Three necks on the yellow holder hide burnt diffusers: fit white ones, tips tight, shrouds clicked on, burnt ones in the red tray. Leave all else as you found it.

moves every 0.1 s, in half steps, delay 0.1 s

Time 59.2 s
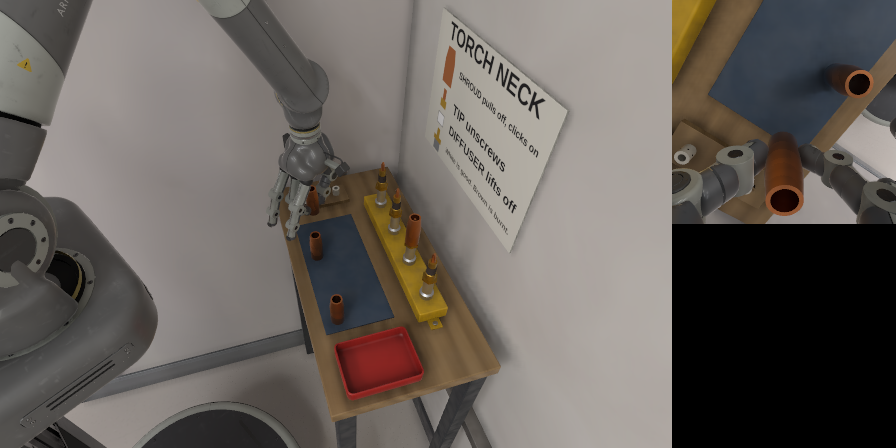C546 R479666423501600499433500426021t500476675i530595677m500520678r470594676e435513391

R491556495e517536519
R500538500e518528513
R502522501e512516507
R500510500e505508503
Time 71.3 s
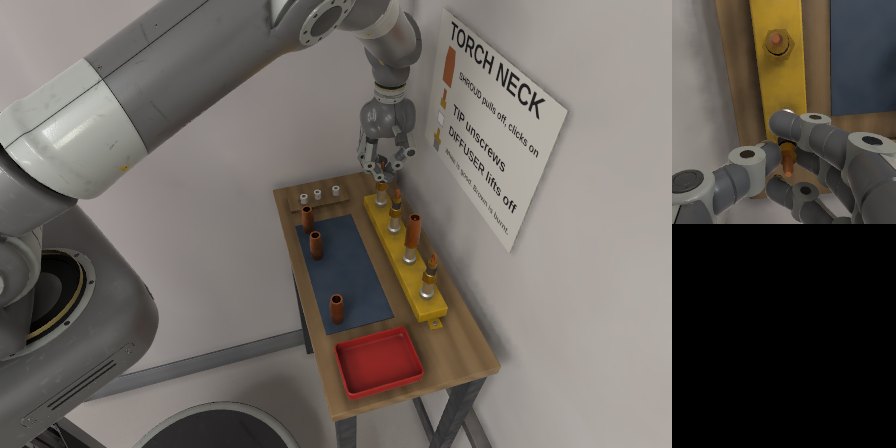C546 R521651436499600499401499487009t500486675i530497673m500518679r470496672e488531358

R494500499499576497500t500498499i500504500m500504500r500505500e460468537
R496500500500598500500t500497500i500505501m500504500r500506501
R498500499500604500500t500491500i500518503m500507499r500518503
R501500498500606500500t500491500i500519504m500503499r500519504
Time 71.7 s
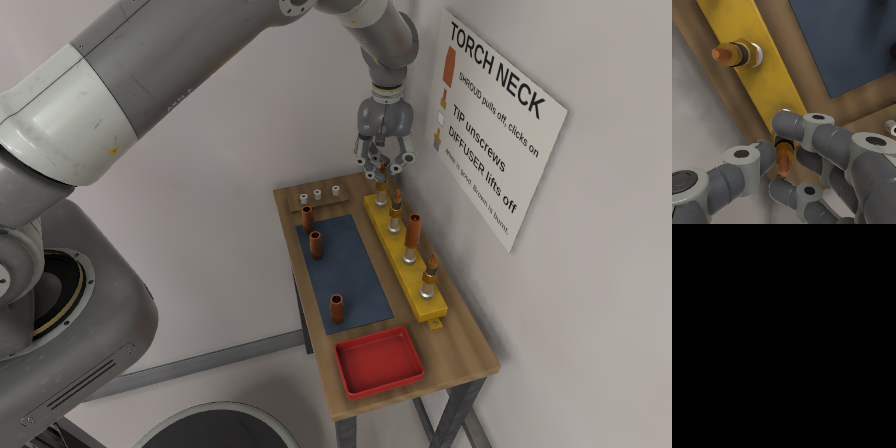C546 R520651436500600499406500533017t500481675i530500673m500521679r470500672e482527363

R499498502501606498500i500518504m500500499r500518504
R499498502501606498500t500498501r500511503
R500500500500606500500t500501501i500506502
R501500498500606500500r500503501
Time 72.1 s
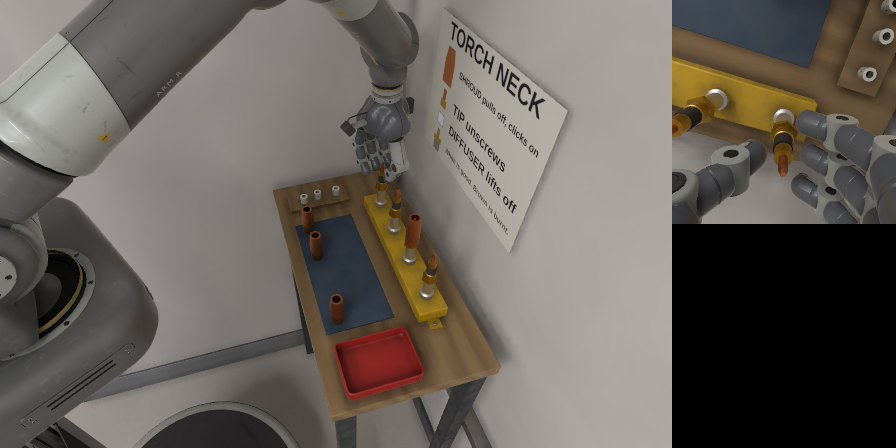C546 R520651436500600500460500592027t500473675i530519677m500524678r470519677e477524368

R500500500500606500500t500502500
R498500499500608500500
R500500500500610500500
R500498500500610500500
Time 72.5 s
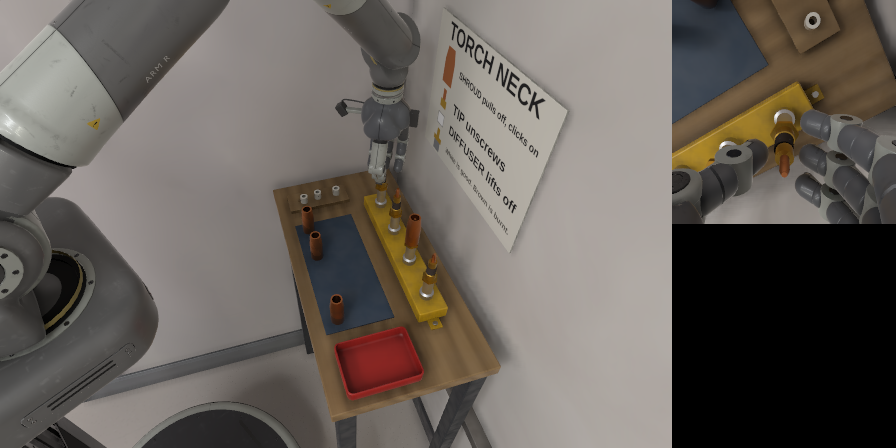C546 R520651436500600500541500591025t500475676i530522678m500523678r470522678e472523373

R500498500498610499500
R500500500499610497500
R500500500501610498500
R500500500500610500500
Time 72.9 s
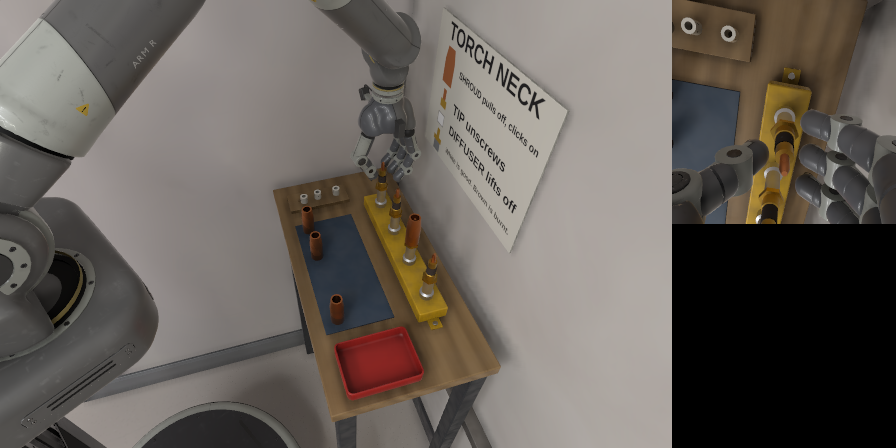C546 R520651436500600499596500529025t500475676i530522678m500523678r470522678e466522379

R500500500500612500500
R500500500501614498500
R498500499499614497500
R498500499498614499500
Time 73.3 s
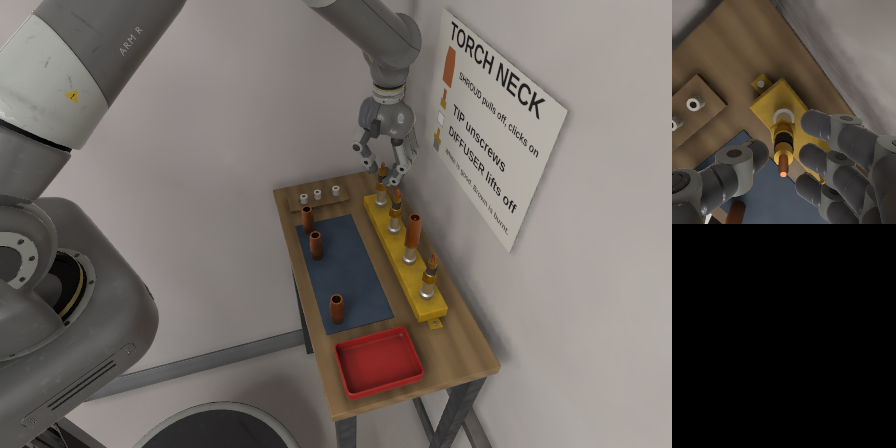C546 R520651436500600500589500455025t500475676i530522678m500523678r470522678e460523385

R500500500500616500500
R500500500500616500500
R500500500501616498500t500505500i500495500m500494500r500496500
R500500500499616497500
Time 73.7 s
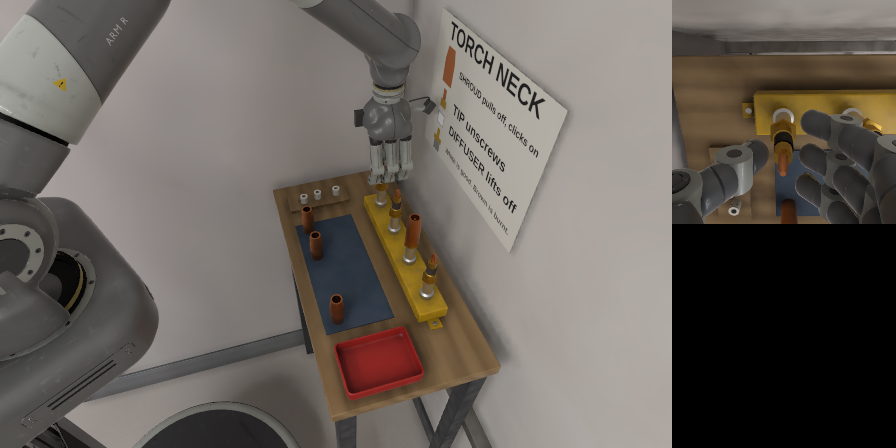C546 R520651436499600500510500401025t500475676i530522678m500523678r470522678e452525391

R500500500498614499500t500505500i500495500r500496500
R500500500500614500500t500505500i500495500m500494500r500496500
R501500498500588500500t500505500i500495500m500495500r500496500
R501500498500540500500t500501500m500499500r500496500
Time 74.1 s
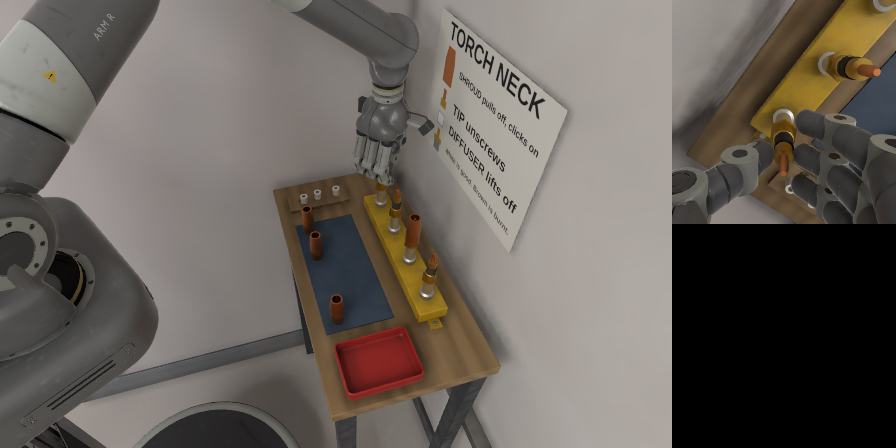C546 R520651436500600500429500430014t500480676i530517678m500517678r470518678e445530398

R500500500500480500500t500503499i500500499m500498499r500500499
R500502500500424500500t500507497i500499499m500496498r500499499
R500500500500392500500t500511495i500497498m500493497r500497498
R500500500500384500500t500512495
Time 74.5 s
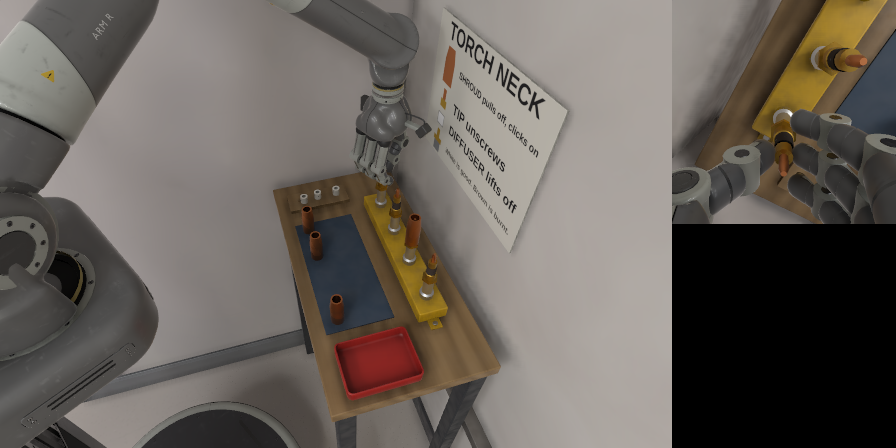C546 R520651436500600500435500424012t500481676i530514677m500516679r470515677e446530397

R499500497500384500500i500496499m500492497
R499498497500384500500r500498500
R499498497500384500500
R499498497499384502500e538484466
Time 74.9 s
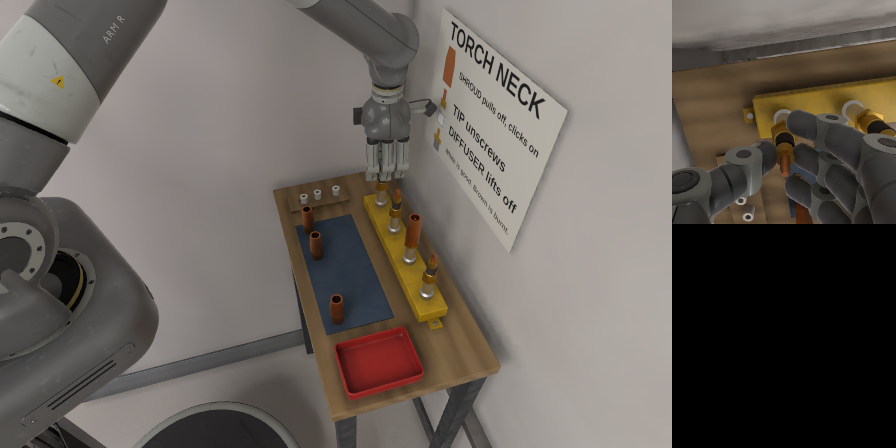C546 R520651436500600499508499400010t500483675i530510676m500517678r470512676e452525391

R500498496499384502500m500491497
R502500497501384503500
R502498497502386501500
R501498498500388500500
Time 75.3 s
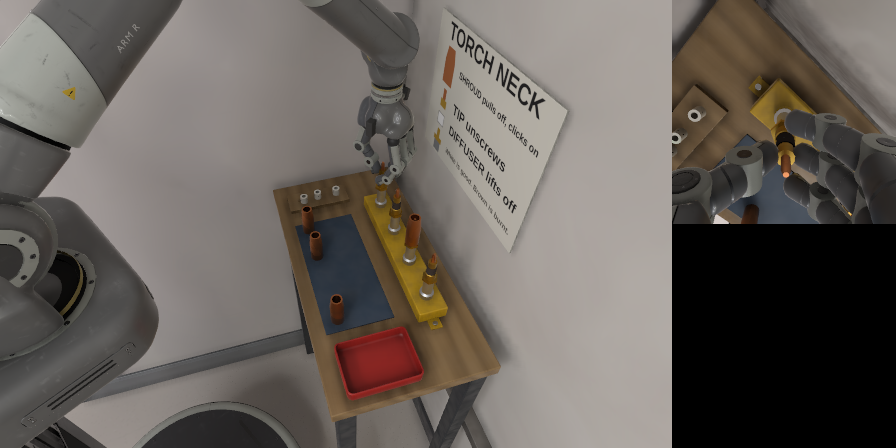C546 R520651436500600499583499444010t500484675i530509676m500517678r470511676e460523384

R501498498499390502500
R503498499499390502500
R503498499502390501500
R503498499502390501500
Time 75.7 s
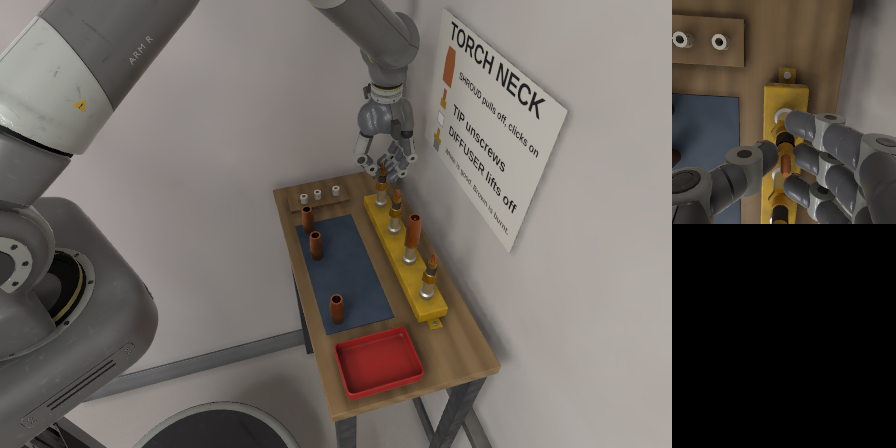C546 R520651436500600499593500538010t500484675i530509676m500517678r470511676e466522379

R503498499499390502500
R502498501499390502500
R502500501500390500500
R500498500500392500500
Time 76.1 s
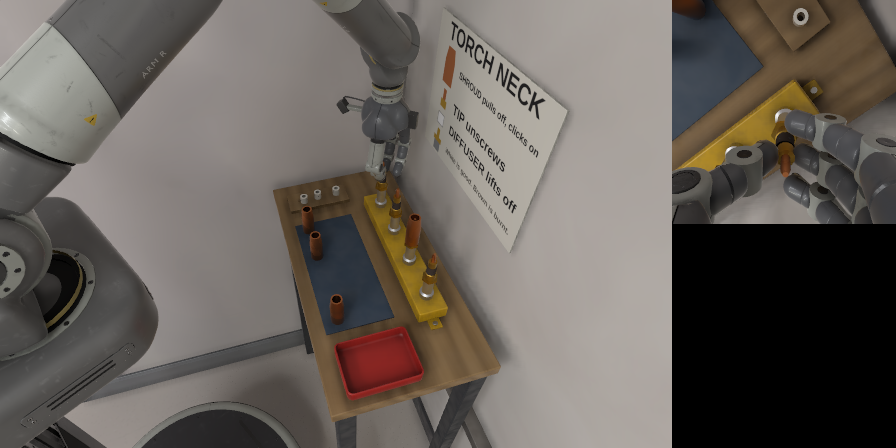C546 R520651436500600499533501594010t500484675i530509676m500517678r470511676e472522373

R500498500499394502500
R499500502499394502500
R499500502500396500500t500509497m500489497
R499498502500396500500
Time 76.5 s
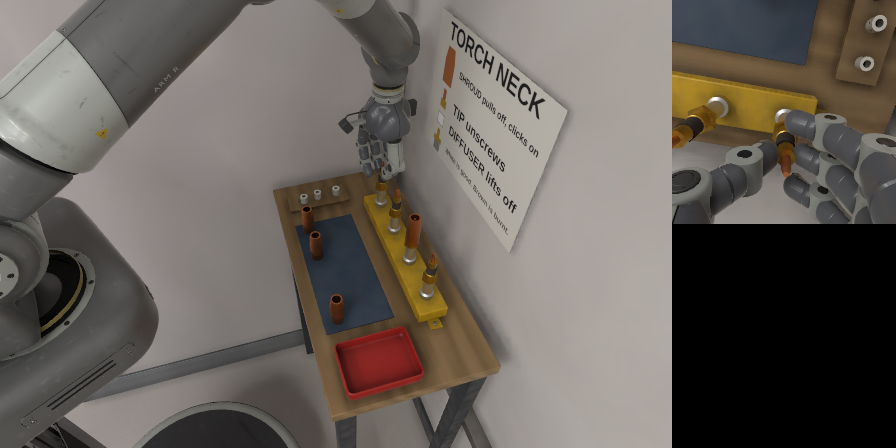C546 R520651436500600499452501588010t500484675i530509676m500517679r470511676e477524368

R497498501499394502500
R498500499499394502500e526516474
R498500499500398500500
R498500499500412500500e531522469
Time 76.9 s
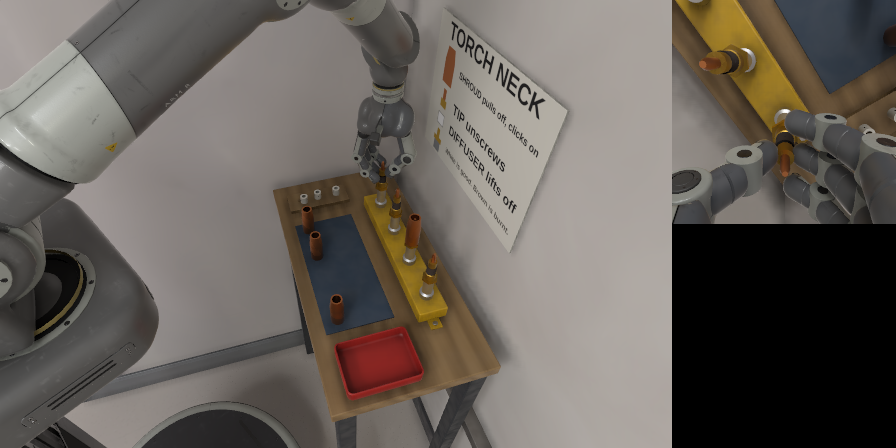C546 R520651436500600499406500535010t500483676i530509676m500517679r470511676e482526363

R498500499500452500500t500510496i500499500m500489496r500499500
R498500499500486500500
hold
hold
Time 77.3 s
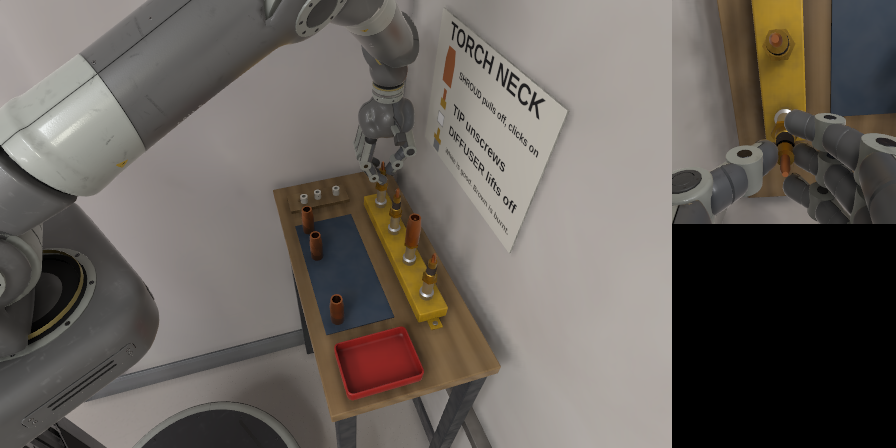C546 R520651436500600500401500484010t500483676i530509676m500516679r470511676e486529359

Rt500507498m500493498
R498500499499506502500t500502499m500498499
R498502499499544502500t500499500i500501500m500501500r500501500e475482525
R498502499500586500500t500498500i500503500m500503500r500503500e460472537
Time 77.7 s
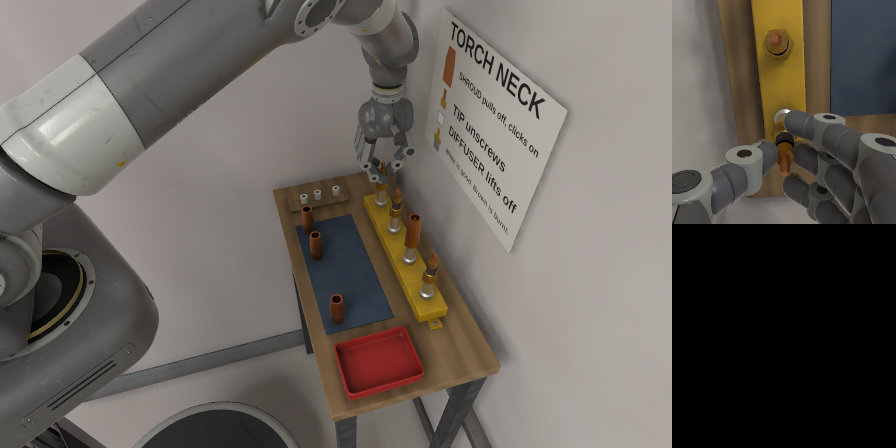C546 R520651436500600499401500486011t500483676i530508676m500517679r470510676e486529359

R497498501501604498500t500497500i500505500m500504500r500505500
R500498500501606498500t500495500i500508501m500505500r500507501
R501498498500606500500t500494499i500510501m500505499r500508501
R501500498500606500500i500509501m500503499r500507501
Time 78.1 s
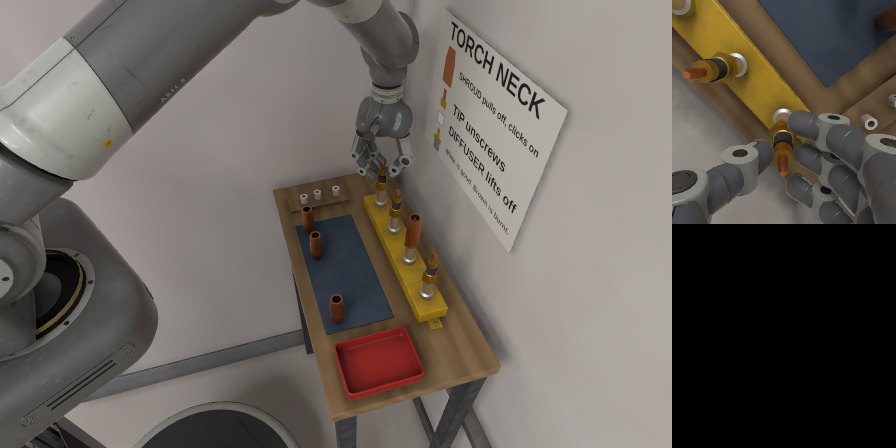C546 R520651436500600500417500555018t500479676i530513676m500520679r470515676e479525366

R500500500500606500500t500497499i500506501r500505501
R500498500500604500500t500499500r500503501
R500498500498606499500i500502501
R500500500498608499500m500499500
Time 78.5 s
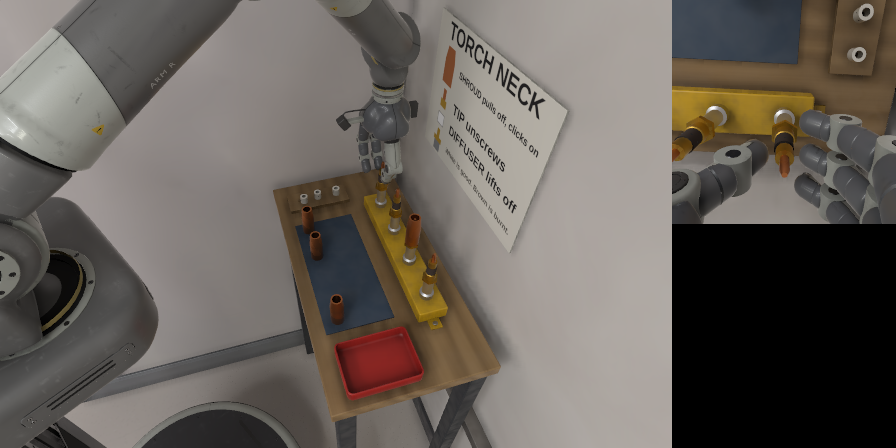C546 R520651436500600500483500599025t500475675i530521677m500523678r470521678e475523370

R500500500501610498500t500501500
R501500498501610498500
R500500500500610500500
R500500500500610500500
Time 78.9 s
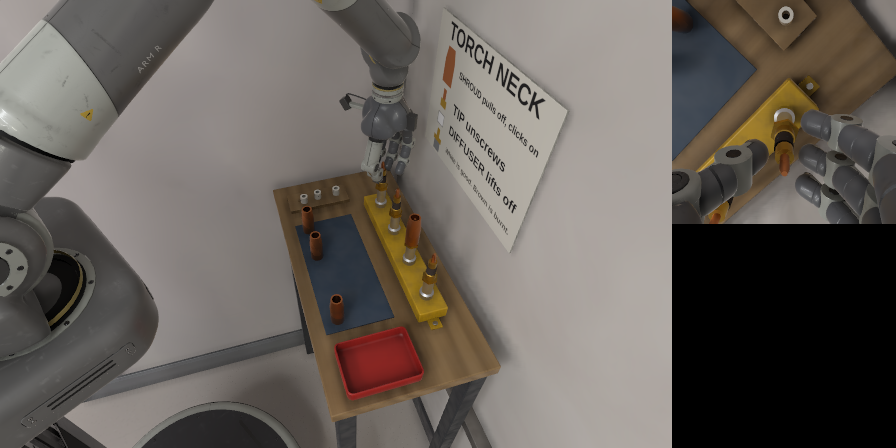C546 R520651436500600500554500584025t500475676i530522678m500523678r470522678e469522376

R500500500500610500500
R500498500500612500500
R500498500498614499500
R500500500499614497500
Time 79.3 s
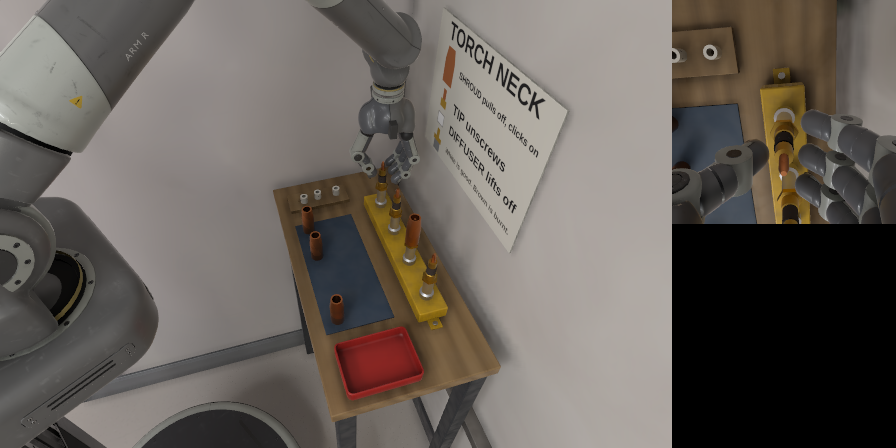C546 R520651436499600500600501503024t500475676i530522678m500522678r470522678e463522382

R499502502501616498500
R498500499501616498500
R501500498498616499500
R500500500500616500500
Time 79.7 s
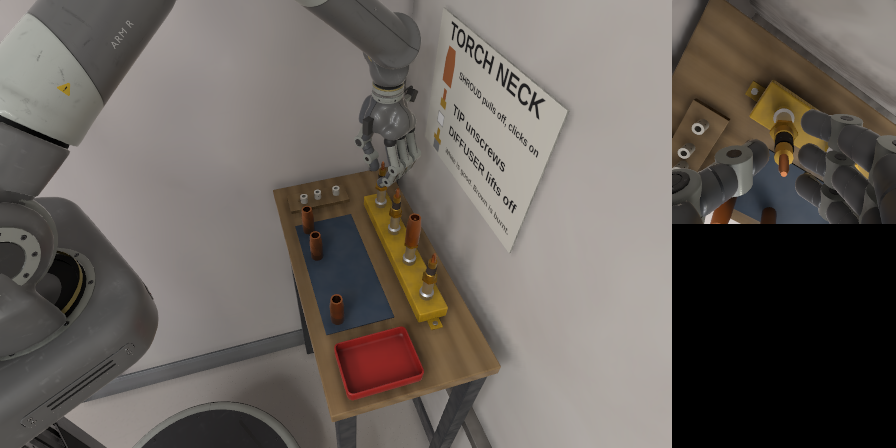C546 R520651436500600500565500424024t500475676i530522678m500522678r470522678e455524388

R500500500501614498500t500503500i500497500m500497500r500497500
R498500499498614499500t500504500i500495500m500495500r500495500
R500500500498616499500t500504500
R500502500500616500500t500504500i500495500m500495500r500495500
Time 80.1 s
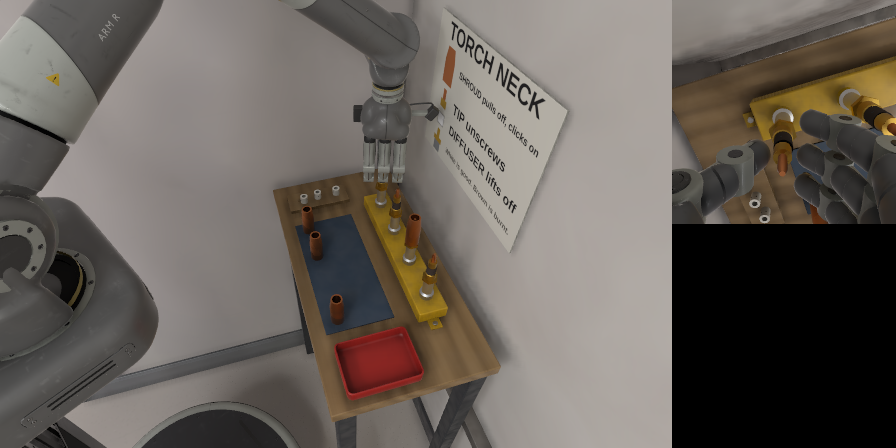C546 R520651436500600500492500400022t500476676i530521678m500521678r470521678e448527395

R500500500501610498500t500504500i500495500m500495500r500495500
R501500498498568499500t500504500m500495500
R500500500500516500500t500505500i500497500m500500499
R500500500500456500500t500503499m500498499
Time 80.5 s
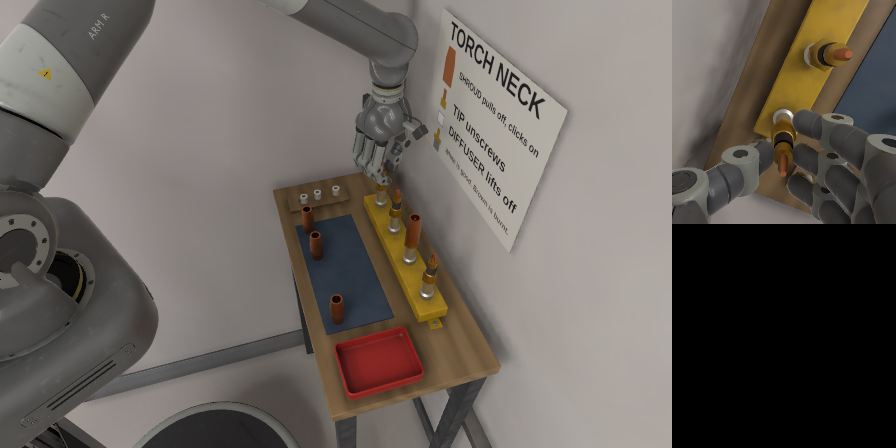C546 R520651436500600499420500441012t500480676i530515678m500516679r470514678e442532400

R501500498500408500500t500507497i500498499m500495498r500498499
R498500499500388500500t500510496i500496498m500492498r500496498e536472470
R498500499500384500500t500510496
R499500497499384502500t500510496i500496499m500492498r500496499
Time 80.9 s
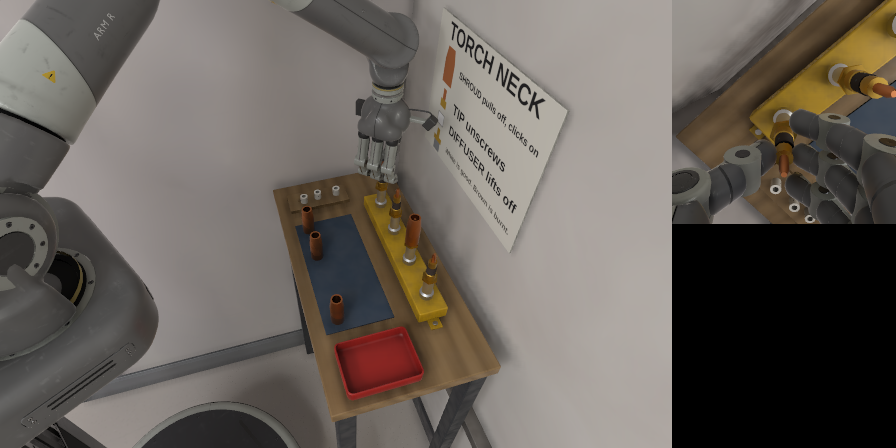C546 R520651436500600499464500407011t500482675i530512677m500516678r470512677e447528396

R499500497499384502500i500497499m500491497
R499500497500384500500t500510496
R499500497502384501500
R499498497501384503500r500499500
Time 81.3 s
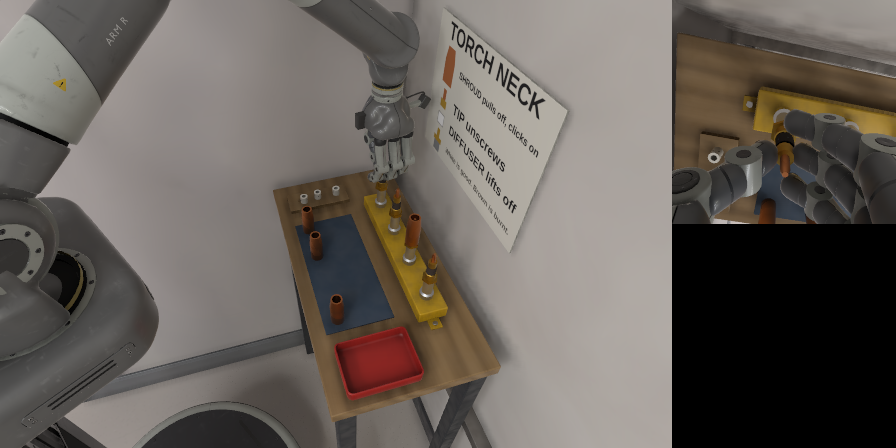C546 R520651436501600499551499414010t500483675i530508676m500516679r470509676e454524390

R501500498499384502500m500490497
R501500498500384500500
R501498498500384500500
R501500498499386502500
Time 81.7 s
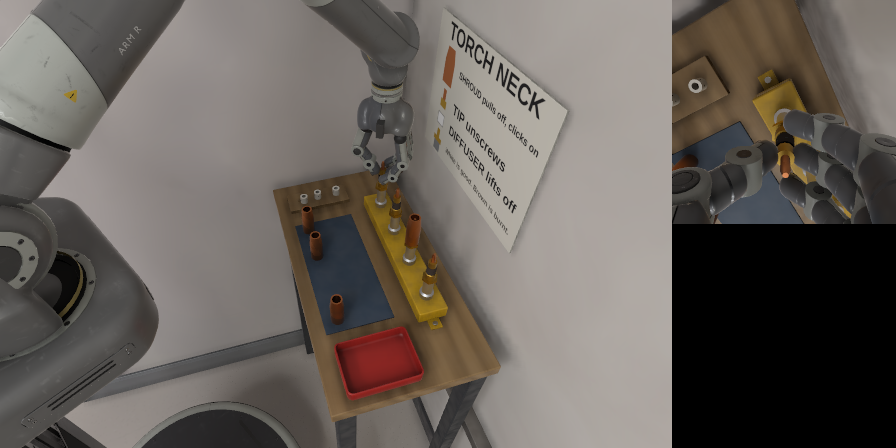C546 R520651436500600499599499486010t500483675i530508676m500517679r470508676e461522383

R501500498499388502500
R501500498501390503500
R501500498501390503500
R503500499499390502500
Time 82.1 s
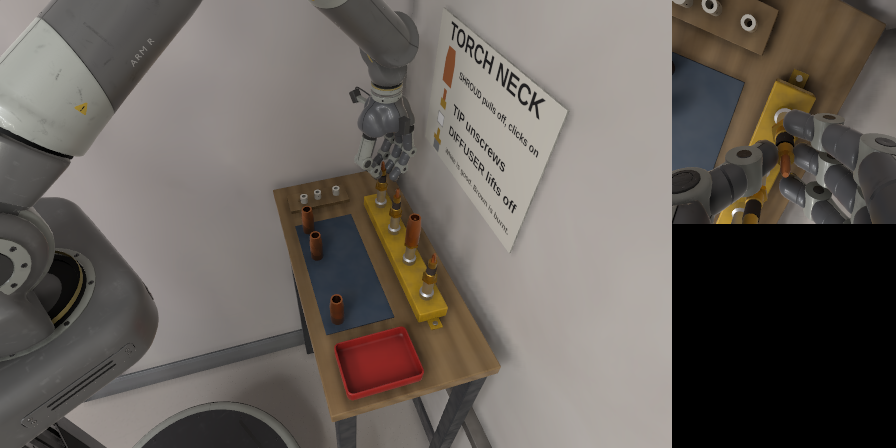C546 R520651436501600499581500559010t500483675i530508676m500517679r470508676e467522377

R502500501500390500500
R500500500500392500500
R500500500499394502500
R500500500499394502500
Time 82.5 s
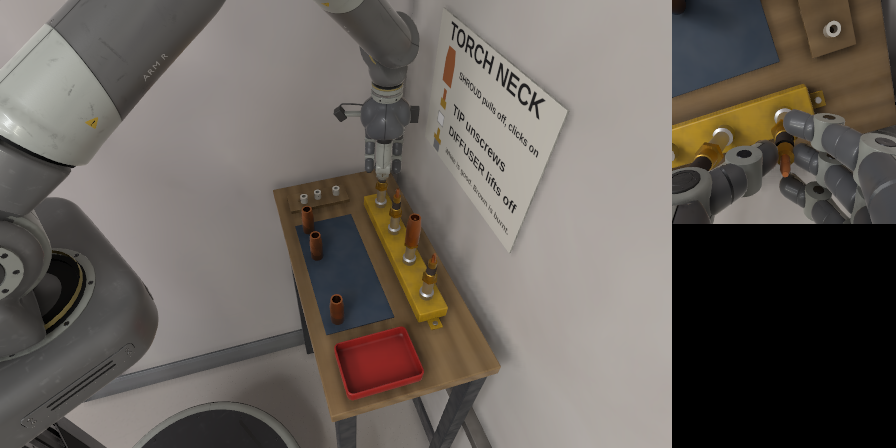C546 R520650436501600500499500600010t500483675i530508676m500517679r470508676e473522372

R500500500500394500500
R500500500500394500500
R499500502499396502500
R499500502499396502500
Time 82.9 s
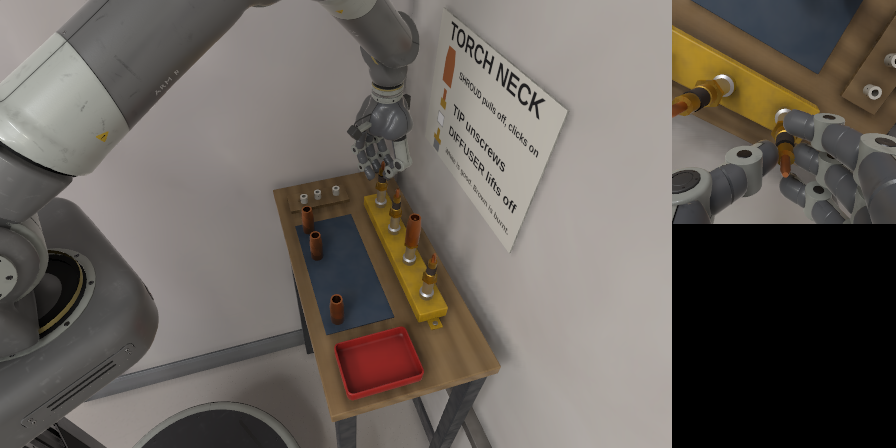C546 R520650436500600500426501568010t500484675i530508676m500517679r470508676e478524367

R498500499500396500500
R498500499500400500500e536522465
R498500499500430500500
R498500499500472500500e515512486
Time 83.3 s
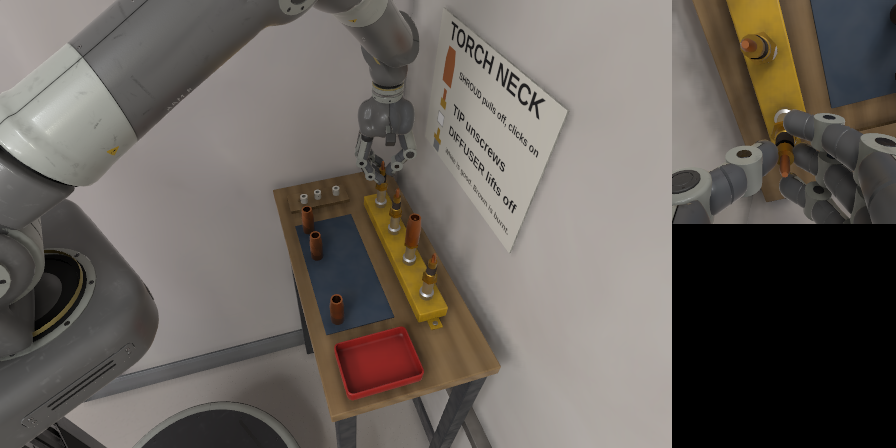C546 R520650436500600499400500495010t500483675i530508676m500516679r470508676e484527361

hold
hold
R498500499500500500500t500509497i500499500
R498500499500506500500t500504499m500496499
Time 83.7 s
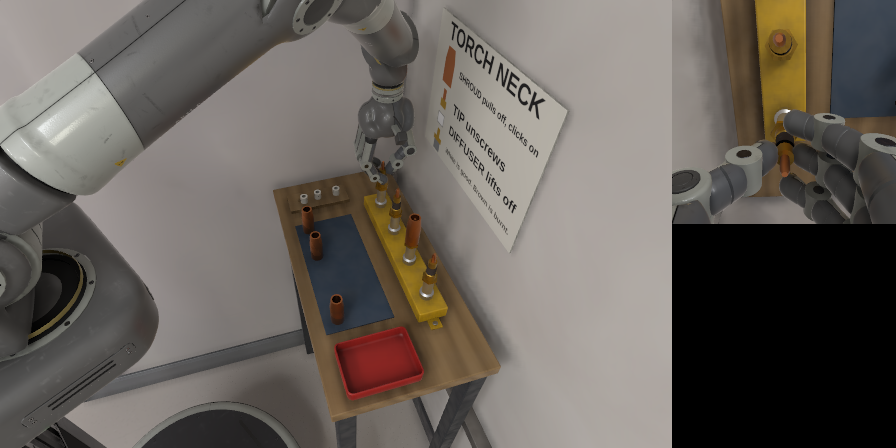C546 R520650436500600499402500482010t500483675i530508676m500516679r470508676e486529359

R498498499500542500500t500499500i500501500m500501500e480484519
R498496499500584500500t500498500i500503500m500502500r500502500
R498496499500602500500t500497500i500504500m500503500r500504500
R500496500500604500500t500497499i500505500m500504500r500505500
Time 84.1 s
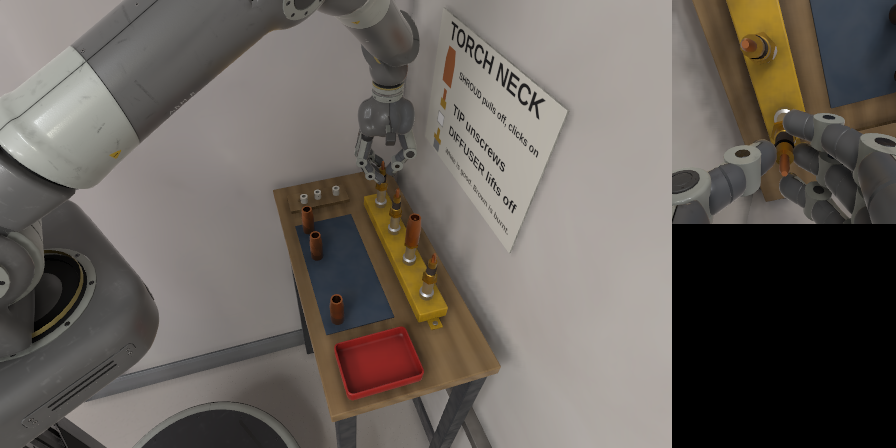C546 R520650436500600499401500514013t500481676i530508676m500518679r470508676e483527362

R500496500500604500500t500494499i500510501m500506499r500511501
R500496500501604498500t500495500i500510502m500504500r500511502
R500496500499604497500t500497501i500508502m500502500
R500494500500606500500i500505502r500505501
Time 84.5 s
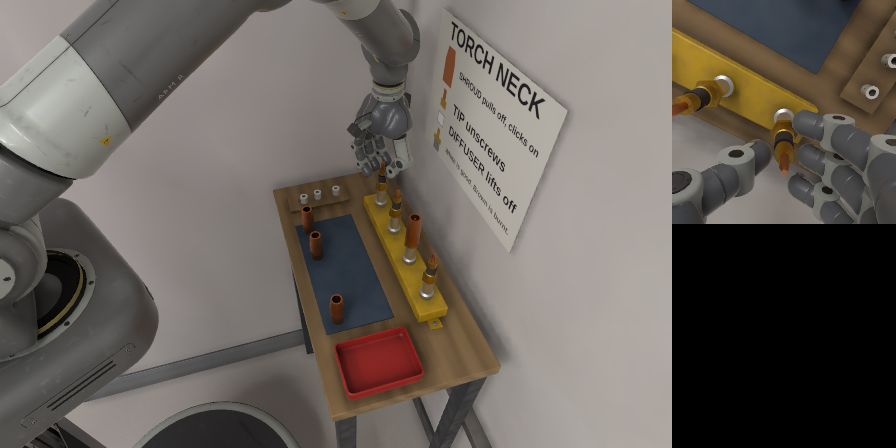C546 R520650436500600500442500581023t500476675i530517677m500522678r470517677e478524366

R500496500500608500500m500500499
R501496498500608500500i500502500
R500496500500608500500r500501500
R500496500500608500500
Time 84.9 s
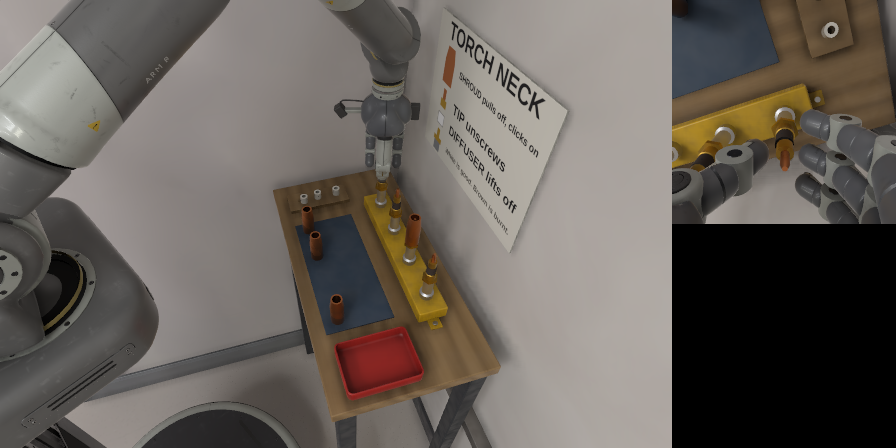C546 R520649436500600500521500598024t500475676i530522678m500523678r470522678e473521371

R500496500500608500500
R500496500498608499500
R500496500499608497500
R500496500501608498500
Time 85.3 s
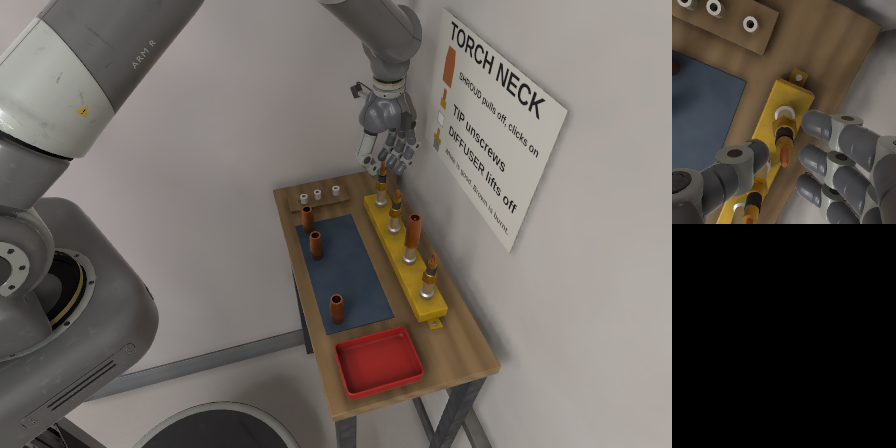C546 R520648436500600499581501559024t500475676i530522678m500523678r470522678e467520377

R500496500500608500500
R500496500500608500500t500503499i500499500m500499500r500498500
R500498500501608498500t500505499i500496500m500496500r500495500
R498500499499608497500
